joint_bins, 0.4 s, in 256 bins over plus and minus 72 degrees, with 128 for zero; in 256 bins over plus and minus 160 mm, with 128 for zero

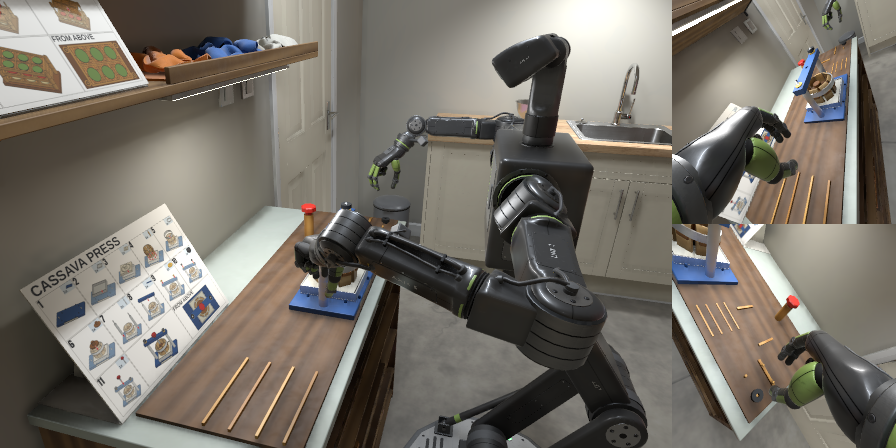R joints 122 95 -123 100 105 -56 -30, 414 -461 159, 0 1 -100, 87 50 1, 42, tips 15 19 124, 24 75 125, 6 75 125, -10 40 66, -21 39 59. L joints 122 95 -114 113 124 -58 -44, 390 332 239, 15 -21 -97, -56 79 -26, 35, tips 15 -22 124, 24 -72 125, 6 -72 125, -10 -40 66, -21 -39 60. Torso joints 431. Base. Camera 164 1076 699, 24 -88 -40, -96 -27 0

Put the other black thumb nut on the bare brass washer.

115 124 117 117 142 148 107 112 128 128 128 128 128 128 128 128 128 128 128 128 128 128 128 128 128 128 128 128 128 128 95 128 128 128 128 128 128 128 128 128 128 128 128 128 128 128 128 128 128 128
